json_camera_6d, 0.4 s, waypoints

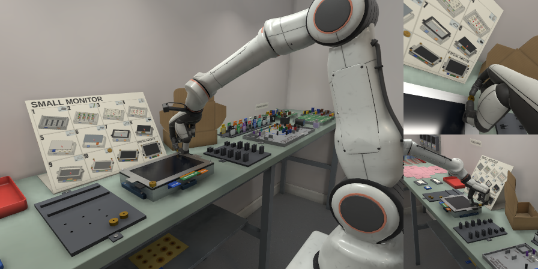R -86 71 931, -1 96 28, -45 -26 85, 4, tips 24 48 154, 26 83 156, 9 64 89, -15 61 79, -31 59 72. Base. Camera 339, -2 -97 -25
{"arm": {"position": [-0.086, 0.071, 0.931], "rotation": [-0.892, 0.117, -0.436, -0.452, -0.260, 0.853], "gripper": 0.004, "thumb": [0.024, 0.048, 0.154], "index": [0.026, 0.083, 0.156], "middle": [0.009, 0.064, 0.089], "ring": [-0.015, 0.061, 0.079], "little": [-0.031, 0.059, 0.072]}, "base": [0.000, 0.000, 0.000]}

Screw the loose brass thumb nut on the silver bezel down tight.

{"arm": {"position": [-0.086, 0.071, 0.930], "rotation": [-1.000, 0.016, 0.020, 0.014, -0.300, 0.954], "gripper": 0.000, "thumb": [0.025, 0.052, 0.152], "index": [0.027, 0.078, 0.154], "middle": [0.009, 0.063, 0.090], "ring": [-0.015, 0.061, 0.079], "little": [-0.030, 0.058, 0.074]}, "base": [0.000, 0.000, 0.000]}
